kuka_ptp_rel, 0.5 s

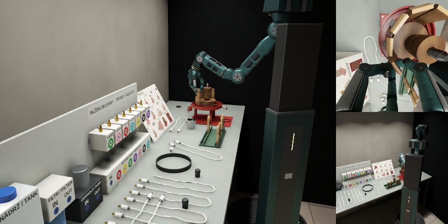R joints -56 30 91 -16 -89 -164, 380 383 221, -2 -11 -99, -83 -55 8, 6, tips 0 -7 147, 17 10 152, -6 4 150. Torso joints 841. Base. Camera -1422 967 637, 94 -20 -29, -21 -98 -1

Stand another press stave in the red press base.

PTP_REL {A1 -0.07, A2 -0.85, A3 -1.36, A4 -0.06, A5 2.11, A6 0.68}
GRIP(2.4)
